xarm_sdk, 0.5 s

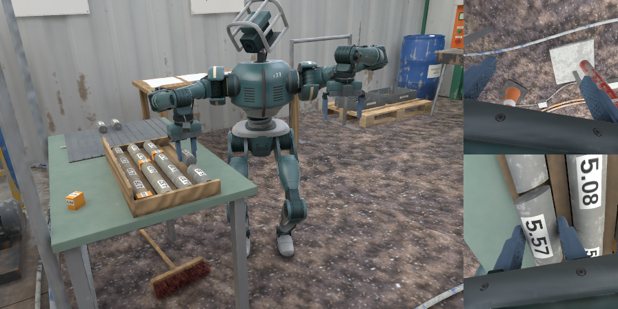R 545 -308 59, -1 -1 -100, 45 -89 0, 42. L 479 251 163, 0 0 -100, 0 100 0, 110. Base. Camera 1685 -123 507, -93 -2 -37, 0 100 -5
right.set_servo_cartesian([545.1, -307.9, 59.3, 179.7, 0.5, 27.0])
right.set_gripper_position(321)
left.set_servo_cartesian([478.5, 251.0, 163.4, 180.0, 0.0, 180.0])
left.set_gripper_position(850)
base.move(0.0, 0.0, 0.0)

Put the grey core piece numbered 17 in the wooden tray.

right.set_servo_cartesian([549.3, -305.9, 31.4, 179.7, 0.4, 27.0])
right.set_gripper_position(437)
left.set_servo_cartesian([478.4, 251.1, 163.5, 180.0, 0.0, 180.0])
base.move(-0.1, -0.1, 0.0)
